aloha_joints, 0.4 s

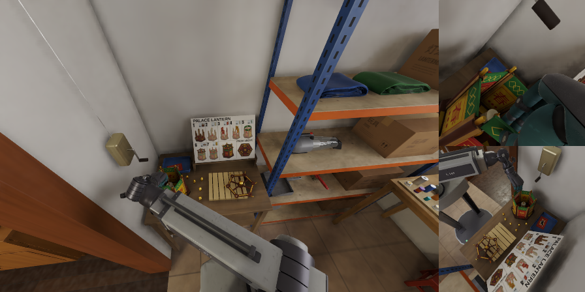R joints -58 92 25 -36 -73 57, 439 432 216, 5 -9 -99, 100 7 4, 0, tips 15 40 122, 23 56 121, 7 56 123, -8 29 69, -17 31 61. Torso joints 697. Base. Camera 35 167 880, 71 -5 -70, -7 -100 0
[-1.005, 1.602, 0.025, -0.620, -1.273, 0.991, 0.00, 0.015, 0.040, 0.122, 0.023, 0.056, 0.121, 0.007, 0.056, 0.123, -0.008, 0.029, 0.069, -0.017, 0.031, 0.061, 0.697, 0.000, 0.000, 0.000]

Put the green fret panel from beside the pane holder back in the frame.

[-0.990, 1.589, 0.015, -0.589, -1.219, 1.012, 0.00, 0.016, 0.047, 0.119, 0.023, 0.053, 0.120, 0.007, 0.052, 0.121, -0.008, 0.029, 0.067, -0.016, 0.031, 0.061, 0.697, 0.000, 0.000, 0.000]
